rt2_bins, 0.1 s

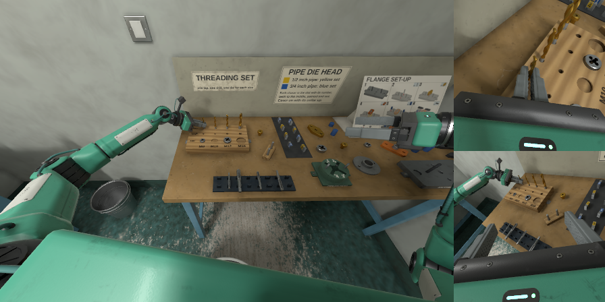R 493 -268 1170, 49 77 -41, 77 -60 -22, 110. L 742 232 928, 49 -71 -51, -82 -57 0, 5. Base. Head 9 47. Camera 134 13 1412, 67 11 -73, 16 -99 0

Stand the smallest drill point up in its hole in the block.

0 128 128 128 128 128 128 0 128 128 126 128 128 128 255 128 128 128 128 128
